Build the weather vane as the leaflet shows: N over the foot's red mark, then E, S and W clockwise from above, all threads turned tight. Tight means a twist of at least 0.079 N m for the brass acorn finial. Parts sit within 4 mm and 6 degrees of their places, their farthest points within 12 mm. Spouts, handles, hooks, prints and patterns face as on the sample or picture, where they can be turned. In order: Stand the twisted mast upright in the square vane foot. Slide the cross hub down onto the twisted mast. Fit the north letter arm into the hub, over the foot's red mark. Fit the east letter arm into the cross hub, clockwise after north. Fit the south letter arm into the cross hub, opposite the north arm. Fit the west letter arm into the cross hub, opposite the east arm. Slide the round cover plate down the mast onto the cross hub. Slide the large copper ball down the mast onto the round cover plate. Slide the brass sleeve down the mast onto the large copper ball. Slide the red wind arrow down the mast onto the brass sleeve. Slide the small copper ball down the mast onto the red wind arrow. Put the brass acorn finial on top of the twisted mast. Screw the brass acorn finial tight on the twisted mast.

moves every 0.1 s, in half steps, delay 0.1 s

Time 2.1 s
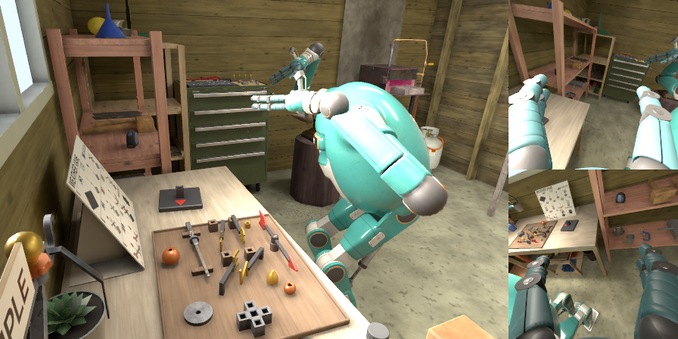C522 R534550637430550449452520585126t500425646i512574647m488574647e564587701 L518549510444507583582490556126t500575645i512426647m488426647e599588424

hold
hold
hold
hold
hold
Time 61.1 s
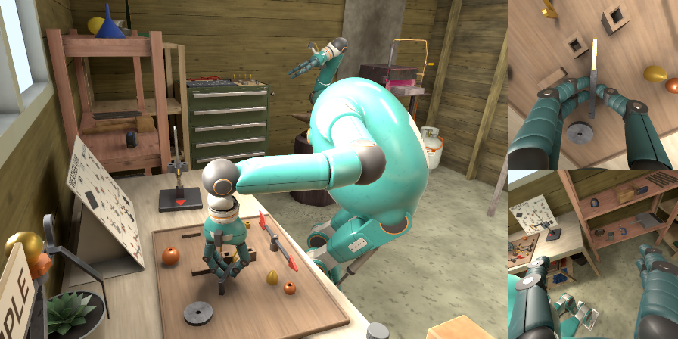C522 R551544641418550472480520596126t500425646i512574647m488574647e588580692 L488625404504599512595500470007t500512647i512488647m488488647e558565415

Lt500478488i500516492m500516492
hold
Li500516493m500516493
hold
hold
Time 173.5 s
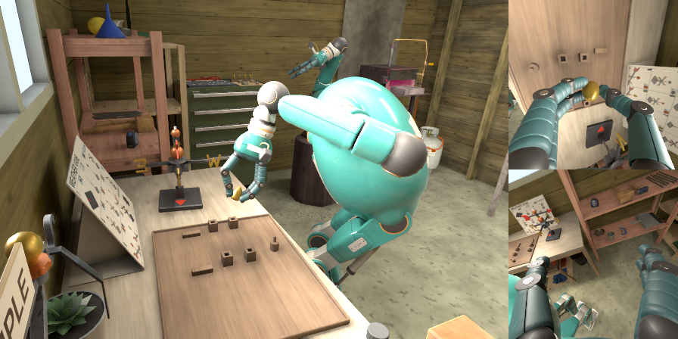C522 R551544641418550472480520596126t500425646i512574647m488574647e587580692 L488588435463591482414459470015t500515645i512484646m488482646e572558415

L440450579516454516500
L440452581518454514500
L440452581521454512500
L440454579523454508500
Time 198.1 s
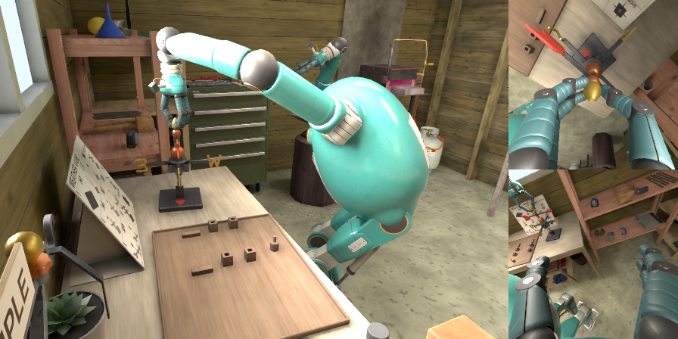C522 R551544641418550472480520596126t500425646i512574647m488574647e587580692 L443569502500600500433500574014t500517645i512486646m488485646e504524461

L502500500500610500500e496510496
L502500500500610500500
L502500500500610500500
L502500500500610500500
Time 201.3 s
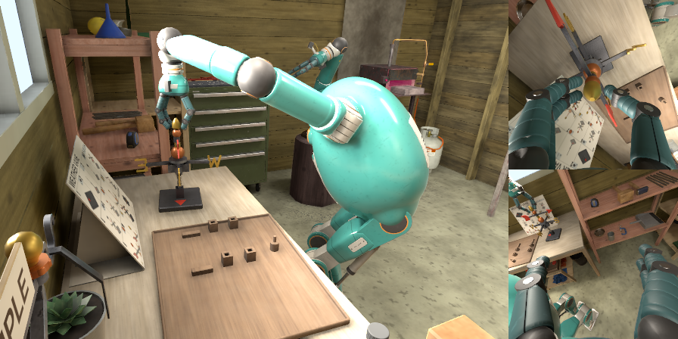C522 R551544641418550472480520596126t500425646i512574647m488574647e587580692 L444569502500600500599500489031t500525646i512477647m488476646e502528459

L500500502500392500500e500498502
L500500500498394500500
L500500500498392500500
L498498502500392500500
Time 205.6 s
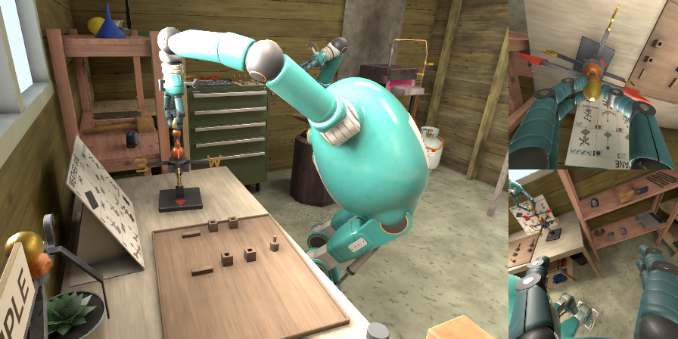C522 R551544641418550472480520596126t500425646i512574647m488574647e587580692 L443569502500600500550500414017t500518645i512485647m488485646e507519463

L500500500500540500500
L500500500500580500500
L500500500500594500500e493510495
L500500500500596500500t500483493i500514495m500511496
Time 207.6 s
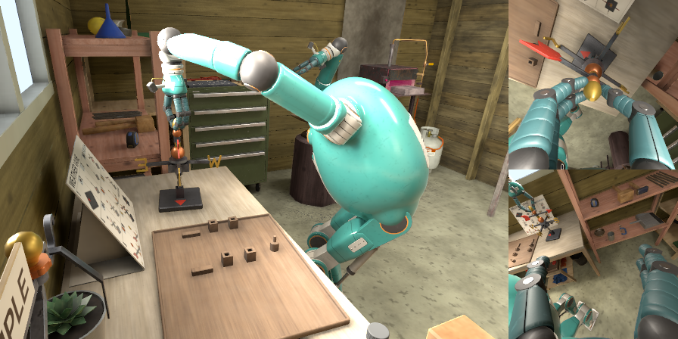C522 R551544641418550472480520596126t500425646i512574647m488574647e587580692 L443569502500600500441500580016t500518645i512485647m488485646e504525461

L500500500500560500500
L500498500500562500500
L502498500500562500500
L502500500500562500500e498508496
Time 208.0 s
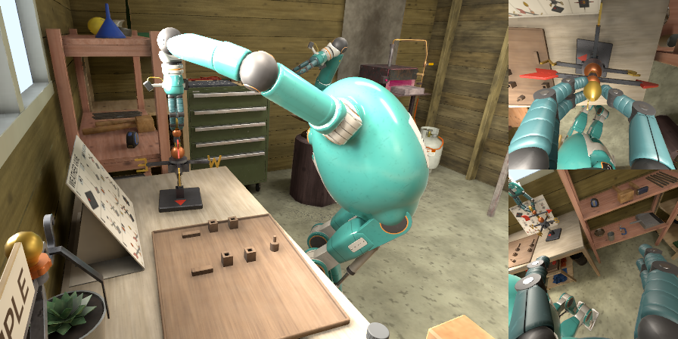C522 R551544641418550472480520596126t500425646i512574647m488574647e587580692 L443569502500600500483500599016t500518645i512485647m488485646e504525460

L500498500500562500500
L500498500500562500500
L500498500500562500500
L500498500500562500500
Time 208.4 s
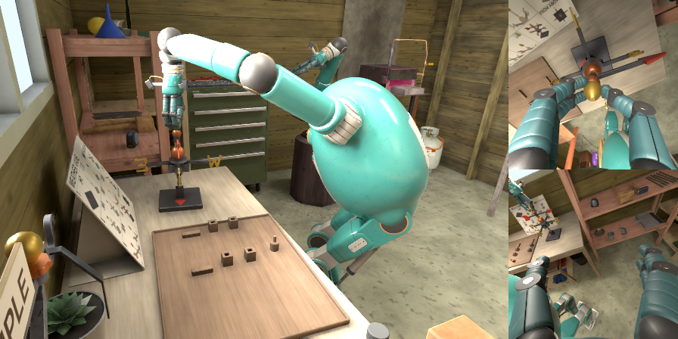C522 R551544641418550472480520596126t500425646i512574647m488574647e587580692 L443569502499600500530500596016t500518645i512485647m488485646e503526460

L500498500500562500500
L500498500500562500500
L500498500500560500500e496508498
L500498500500562500500
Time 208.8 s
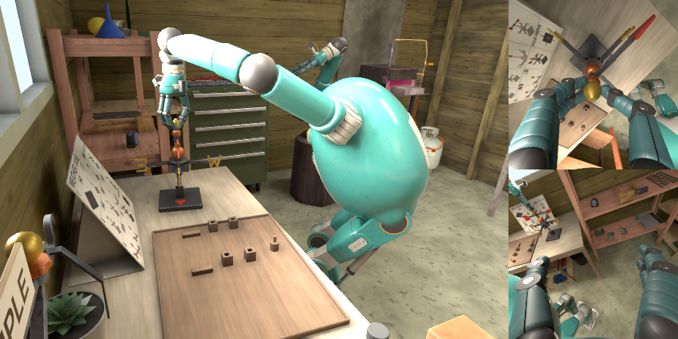C522 R551544641418550472480520596126t500425646i512574647m488574647e587580692 L443569502499600500570501572016t500518645i512485647m488485646e503527460

L500498500500562498500
L500498500500562498500
L500498500500562500500
L500498500500562500500
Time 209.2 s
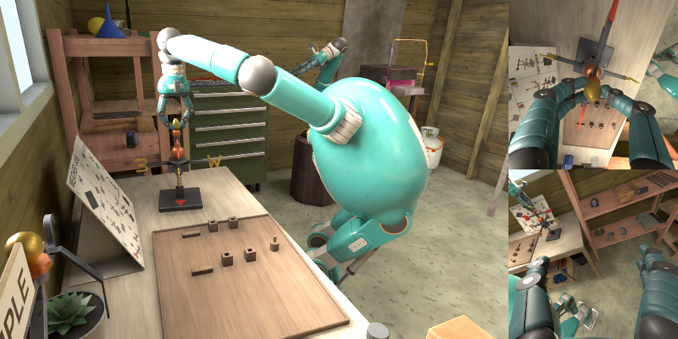C522 R551544641418550472480520596126t500425646i512574647m488574647e587580692 L443569502500600500595500533016t500518645i512485647m488485646e503527460

L500498500500562500500
L500498500500560500500e496508498
L500498500500562500500
L500498500500562500500
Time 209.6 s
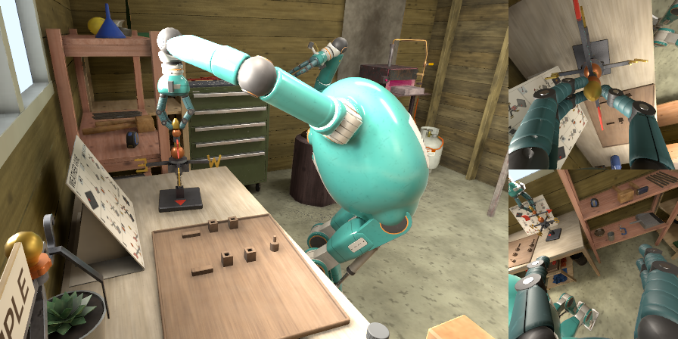C522 R551544641418550472480520596126t500425646i512574647m488574647e587580692 L443569502500600500599500487016t500518645i512485647m488485646e502528459

L500498500500562500500
L500498500500558500500
L500498500500536500500
hold
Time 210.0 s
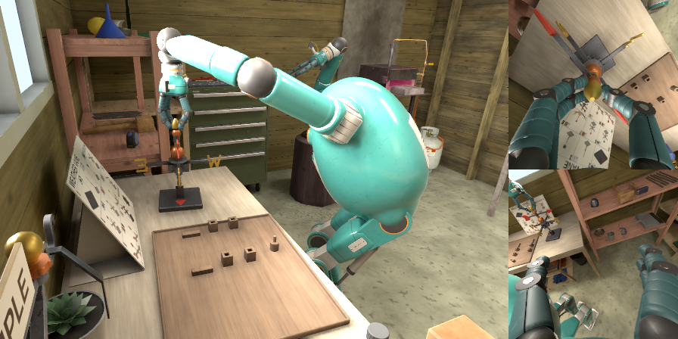C522 R551544641418550472480520596126t500425646i512574647m488574647e587580692 L443569502500600500584500446016t500518645i512485647m488485646e502529459

hold
Lt500489496i500510497m500507498
Lt500496499i500503499m500502499
Lt500501500i500499500m500499500
Lt500502500i500498500m500498500
Lt500503500i500497500m500497500
Lt500504500i500496500m500496500
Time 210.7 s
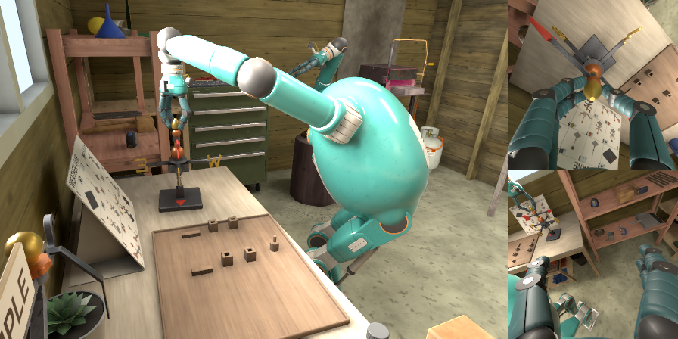C522 R551544641418550472480520596126t500425646i512574647m488574647e587580692 L443569502500600501583500445021t500521646i512482647m488483646e502528459

Lt500505500i500494500m500494500
Lt500503500
hold
hold
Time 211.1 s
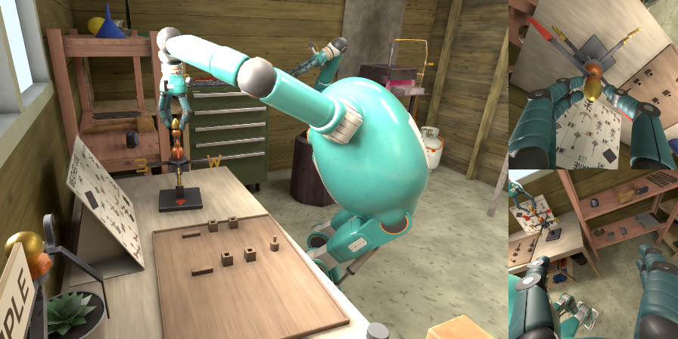C522 R551544641418550472480520596126t500425646i512574647m488574647e587580692 L443569502500600500583500445031t500525646i512477647m488477646e502528459

L500500500500498500500
L500500500500484500500
L500500500500464500500
L502500500500434500500
L502500502500406498500e498500502
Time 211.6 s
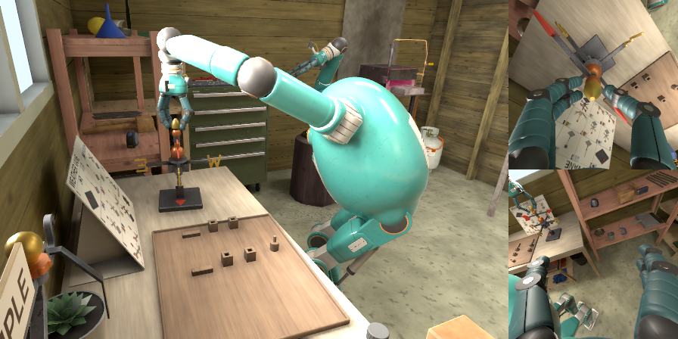C522 R551544641418550472480520596126t500425646i512574647m488574647e587580692 L443569502500600500593500462031t500525646i512476647m488477646e503528459

L500500500500394498500
L498502500500394500500
L498500502500394500500
L500500502500392500500e500496502
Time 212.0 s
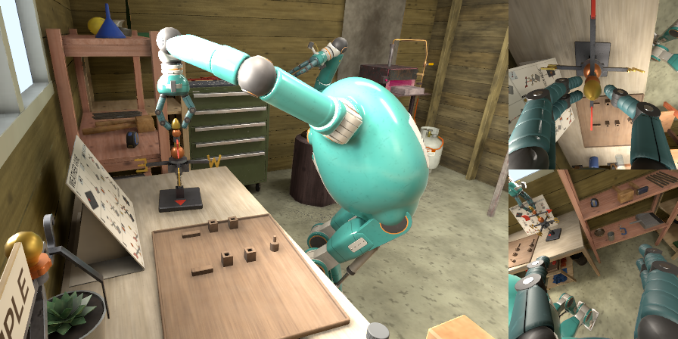C522 R551544641418550472480520596126t500425646i512574647m488574647e587580692 L443569502500600501592500538031t500525646i512476647m488477646e503527460

L500500502500392500500
L500500500500392500500
L498498500500392500500e500498502
L498500500500392500500
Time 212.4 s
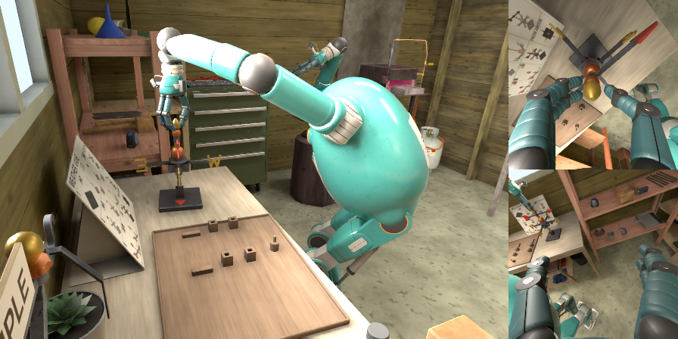C522 R551544641418550472480520596126t500425646i512574647m488574647e587580692 L443569502500600501535500594031t500525646i512476647m488477646e503526460

L498500500500392500500
L500500500500392500500
L500500498502392500500e500496500
L500500498502392500500
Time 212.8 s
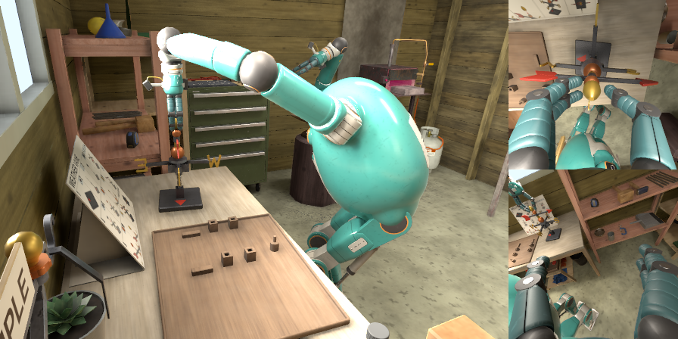C522 R551544641418550472480520596126t500425646i512574647m488574647e587580692 L443569502500600500456499590031t500525646i512476647m488477646e504525460

L498500498500392500500
L498500500500394498500
L500500500500392498500e500498502
L500500498500392500500
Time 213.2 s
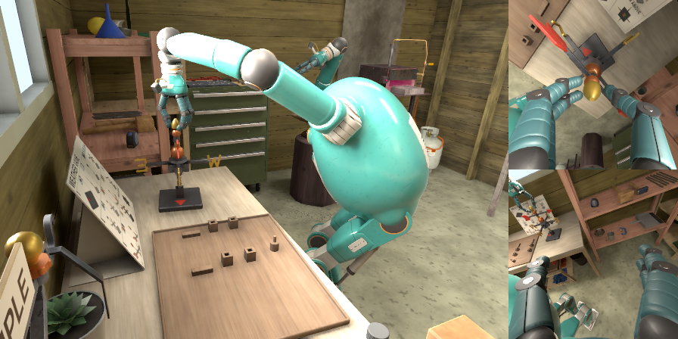C522 R551544641418550472480520596126t500425646i512574647m488574647e587580692 L443569502500600501405500531031t500525646i512476647m488477646e504523461

L500500498500392500500
L502498500500392500500
L502500500500392500500e502496502
L500500500500392500500
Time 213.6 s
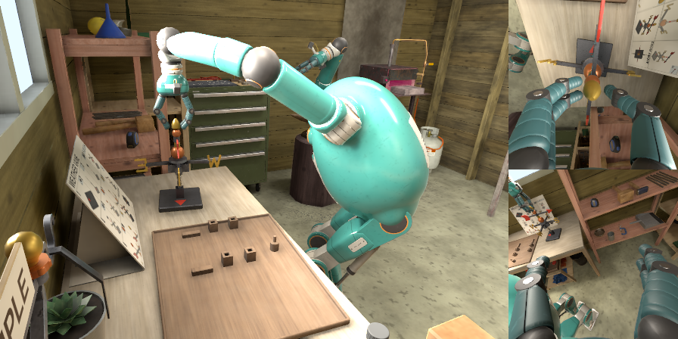C522 R551544641418550472480520596126t500425646i512574647m488574647e587580692 L443569502499600500412499452031t500525646i512476647m488477646e505522461

L500500498502392500500
L500498500502394500500
L502500500500394498500e502494504
L502500500500392498500
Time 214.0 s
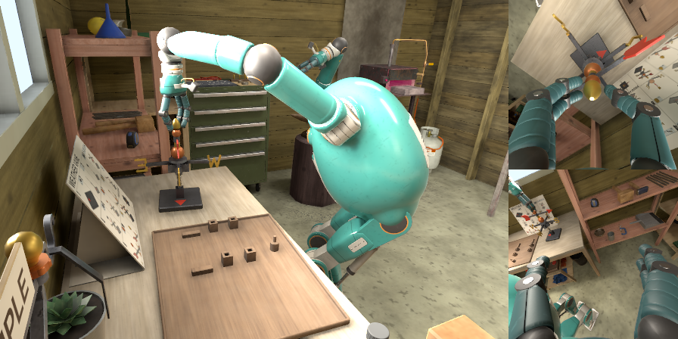C522 R551544641418550472480520596126t500425646i512574647m488574647e587580692 L443569502499600500474500403031t500525646i512476647m488477646e506520462

L500500500500392500500
L500500502500400500500
L502500502500436500500e500500500
hold
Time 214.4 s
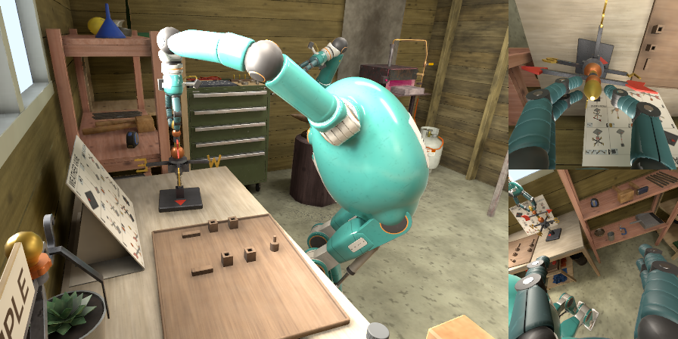C522 R551544641418550472480520596126t500425646i512574647m488574647e587580692 L443569502500600500547500412031t500525646i512476647m488477646e507519463

L500500498500496500500
Lt500495500i500505500m500503501
L500500500t500494500i500506500m500504501
Li500506500
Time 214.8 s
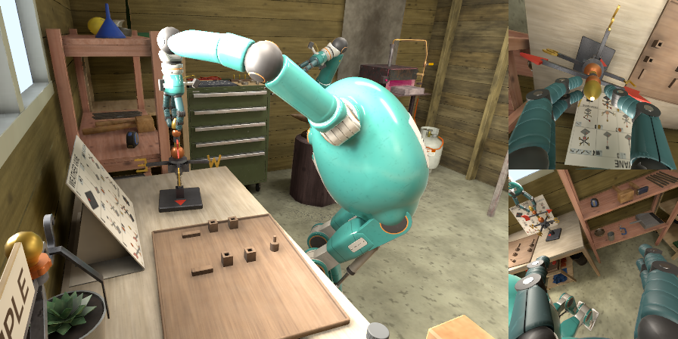C522 R551544641418550472480520596126t500425646i512574647m488574647e587580692 L443569502500600500551500414028t500523646i512478647m488478647e506519463

Lt500494500i500506500m500506500
Lt500499500i500506500m500506500
Li500506500m500506500
Lt500495498i500504498m500504498
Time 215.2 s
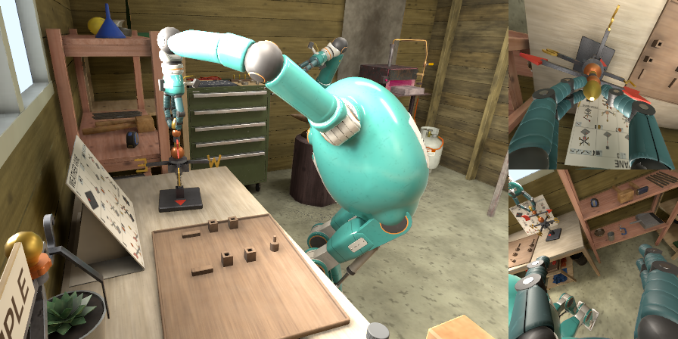C522 R551544641418550472480520596126t500425646i512574647m488574647e587580692 L443569502500600500551500414019t500519646i512484648m488482648e506519463

Lt500485494i500509496m500509496
Lt500477490i500514493m500514493
Lt500476489i500516493m500516493
Lt500478490
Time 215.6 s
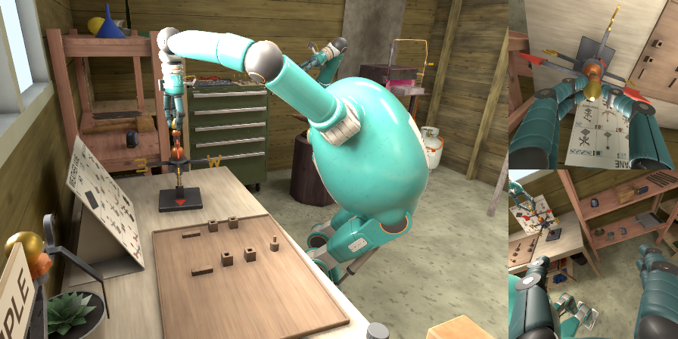C522 R551544641418550472480520596126t500425646i512574647m488574647e587580692 L443569502500600500551500414016t500517645i512486646m488484646e506519463

hold
Lm500515494
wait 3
L500498500500528500500t500475488i500518492m500518493
L500498500500554500500t500473486i500520491m500520492
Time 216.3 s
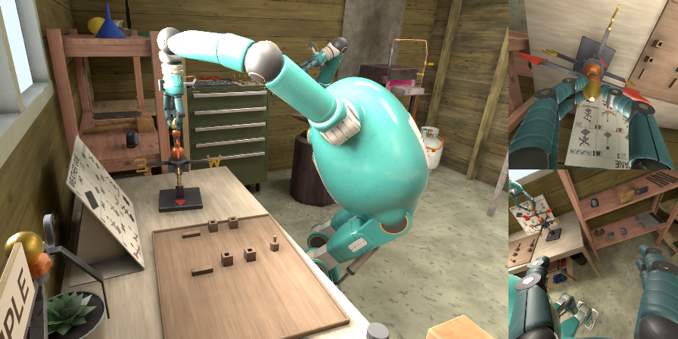C522 R551544641418550472480520596126t500425646i512574647m488574647e587580692 L443569502500600500544500410015t500517645i512486646m488484646e506519462

L500498500500564500500t500472485i500521490m500520491
L500498500500564500500
L500498500500564500500m500520491
L500498500498564500500
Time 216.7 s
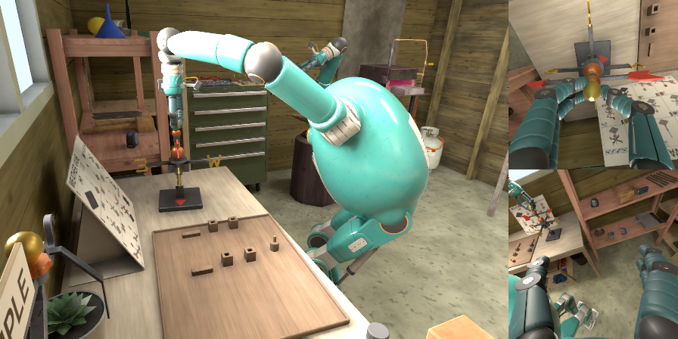C522 R551544641418550472480520596126t500425646i512574647m488574647e587580692 L443569501500600501497500400014t500517645i512486646m488484646e506520462

L500498500498564500500
L500498500500564500500e494508499
L500498498500564500500
L500498498498564500500
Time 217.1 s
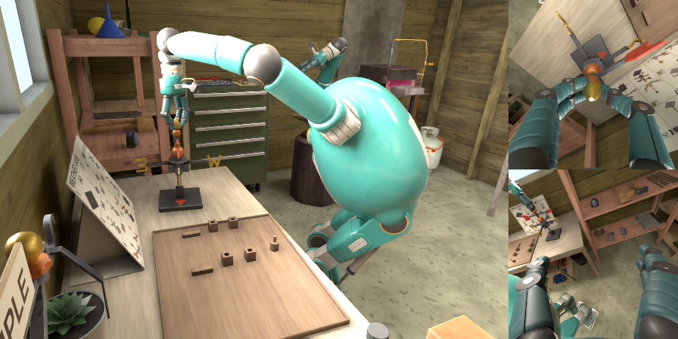C522 R551544641418550472480520596126t500425646i512574647m488574647e587580692 L443569501500600501450500413014t500516645i512486646m488484646e505521461

L500498500498564500500
L498498500500564500500
L498498500500564500500
L500498500498564500500e496508498
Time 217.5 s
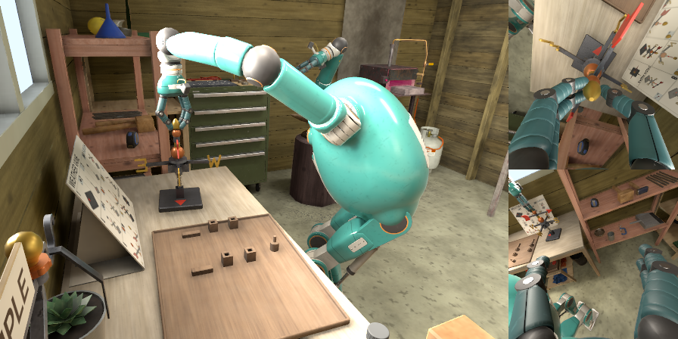C522 R551544641418550472480520596126t500425646i512574647m488574647e587580692 L443569501500600500416500446014t500516645i512486646m488484646e505522462

L500498500498564500500
L498498500500564500500
L498498500500564502500
L500498500500564502500
